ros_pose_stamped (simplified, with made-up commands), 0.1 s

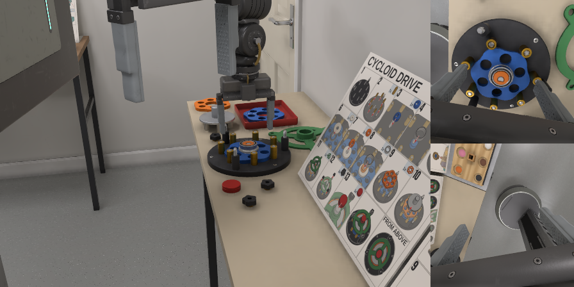R 395 -204 377, 0 0 -100, -66 -76 0, 110. L 413 439 77, 0 0 -100, 97 24 0, 103. Base. Camera 491 -701 511, -12 91 -38, 99 11 -5
right_pose: {position: {x: 0.3951, y: -0.2040, z: 0.3772}, orientation: {x: 0.937, y: -0.350, z: -0.001, w: 0.002}}
right_gripper: {position: 0.1100}
left_pose: {position: {x: 0.4132, y: 0.4388, z: 0.0770}, orientation: {x: -0.615, y: -0.788, z: 0.001, w: 0.001}}
left_gripper: {position: 0.1032}
base: {forward: 0.0000, left: 0.0000, turn_left: 0.000}

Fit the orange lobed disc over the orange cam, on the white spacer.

right_pose: {position: {x: 0.3947, y: -0.2032, z: 0.3776}, orientation: {x: 0.937, y: -0.350, z: 0.000, w: 0.002}}
left_pose: {position: {x: 0.3957, y: 0.4842, z: 0.0878}, orientation: {x: -0.615, y: -0.788, z: 0.002, w: 0.001}}
left_gripper: {position: 0.1100}
